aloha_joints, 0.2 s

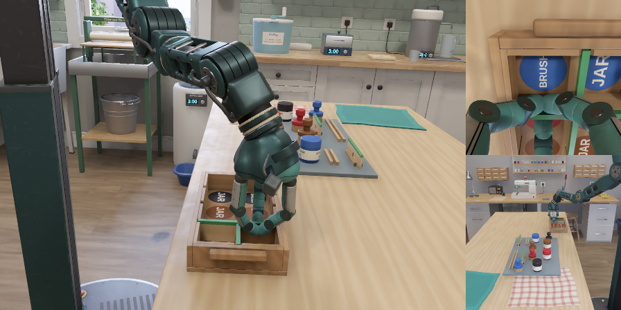R joints 76 51 40 21 -60 147, 256 -574 921, -1 6 -100, -68 74 5, 2, tips 0 -7 151, 6 3 151, -12 7 152. Torso joints 734. Base. Camera 35 -1094 1251, 30 89 -35, 95 -30 4
[1.330, 0.897, 0.701, 0.364, -1.053, 2.559, 0.01, 0.000, -0.007, 0.151, 0.006, 0.003, 0.151, -0.012, 0.007, 0.152, 0.734, 0.000, 0.000, 0.000]

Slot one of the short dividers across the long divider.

[1.329, 0.889, 0.718, 0.362, -1.062, 2.563, 0.06, 0.000, -0.016, 0.152, 0.013, 0.007, 0.152, -0.013, 0.008, 0.152, 0.734, 0.000, 0.000, 0.000]
